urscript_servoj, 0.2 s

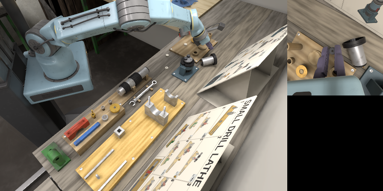R joints 35 65 52 82 87 -45 90, 784 -118 72, 65 -18 -74, -28 -96 -1, 14. Torso joints 493. Base. Camera 254 -739 636, 17 60 -78, 95 -30 -2
servoj([0.6189, 1.1407, 0.9159, 1.4233, 1.5225, -0.7787, 1.5701])
rq_move(207)
set_torso([0.493])
set_base([0.000, 0.000, 0.0000])

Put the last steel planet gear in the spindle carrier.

servoj([0.6483, 1.0261, 0.8835, 1.5728, 1.5507, -0.8838, 1.8190])
rq_move(219)
